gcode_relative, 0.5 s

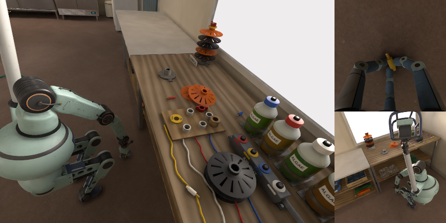R 355 48 13, 1 0 -100, -24 -97 0, 15, tips 0 -15 145, 14 8 145, -14 7 145. Base. Camera 42 -738 1324, 51 53 -67, 78 -62 10

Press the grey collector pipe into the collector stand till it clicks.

G91 G1 X0.0 Y-0.1 Z16.9 A0.0 B0.0 C0.0 S0.7
M100 (thumb) 0.0 -3.4 1.3
M100 (index) 1.8 1.6 1.1
M100 (middle) -2.5 3.3 1.4
